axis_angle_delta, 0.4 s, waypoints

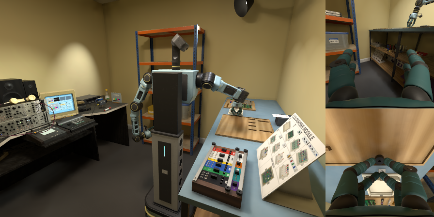R 564 -424 891, 26 0 -97, -1 100 0, 16, tips 19 -16 131, 19 16 131, -19 5 131, -19 -7 131. L 206 261 733, 83 -54 10, -55 -84 4, 112, tips 19 66 131, 19 -66 131, -19 -66 131, -19 66 131. Base. Camera -1109 -466 1401, 86 43 -28, 44 -90 -2

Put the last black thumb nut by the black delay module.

right position: 0.1 0.0 1.8; gripper: 0.0; thumb: 0.0 0.4 -0.1; index: 0.0 -0.6 -0.2; middle: 0.0 -0.5 -0.2; ring: 0.0 0.4 -0.2
left position: 0.0 0.0 0.0; rotation: -0.14 -0.99 -0.01 0.1
base: 0.0 0.0 0.0
